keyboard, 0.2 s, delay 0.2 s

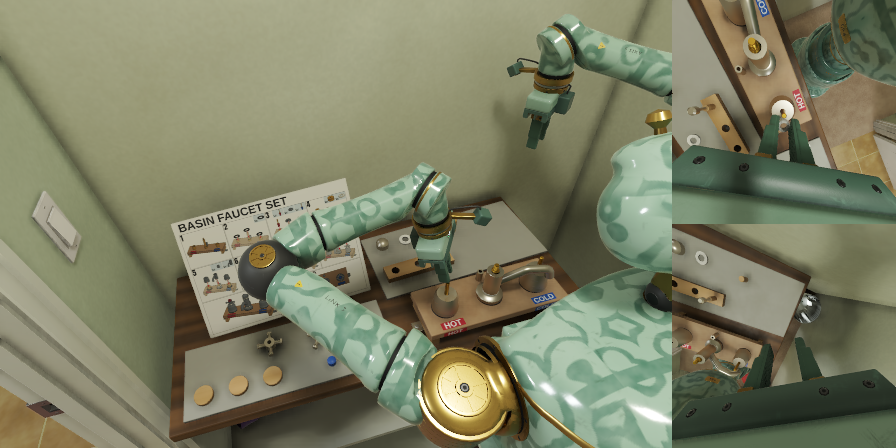R 389 535 771, 1 100 0, 65 -1 76, 32. L 151 653 509, 22 97 -9, -37 0 -93, 15. Base. Camera 1675, -7 70 71, 99 10 0

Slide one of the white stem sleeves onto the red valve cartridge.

L> d1 f7 x5
